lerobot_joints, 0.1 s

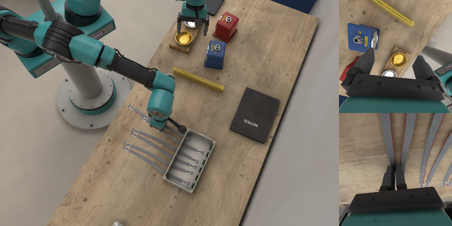R joints -26 69 59 -20 63 11, 754 66 17, -1 0 -100, 43 -90 0, 8. L joints 7 18 107 -7 42 -50, 564 379 172, 22 -23 -95, -72 -70 1, 94. Camera 1109 -176 1144, -30 24 -92, 63 78 0
{"right_j1.pos": -25.6, "right_j2.pos": 68.6, "right_j3.pos": 59.1, "right_j4.pos": -20.3, "right_j5.pos": 63.3, "right_j6.pos": 11.1, "right_grip.pos": 8, "left_j1.pos": 6.9, "left_j2.pos": 17.9, "left_j3.pos": 106.7, "left_j4.pos": -6.8, "left_j5.pos": 42.4, "left_j6.pos": -50.3, "left_grip.pos": 100}

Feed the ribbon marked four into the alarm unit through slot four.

{"right_j1.pos": -25.5, "right_j2.pos": 68.9, "right_j3.pos": 59.2, "right_j4.pos": -20.4, "right_j5.pos": 62.8, "right_j6.pos": 11.3, "right_grip.pos": 9, "left_j1.pos": 6.9, "left_j2.pos": 17.9, "left_j3.pos": 106.7, "left_j4.pos": -6.8, "left_j5.pos": 42.4, "left_j6.pos": -50.3, "left_grip.pos": 100}
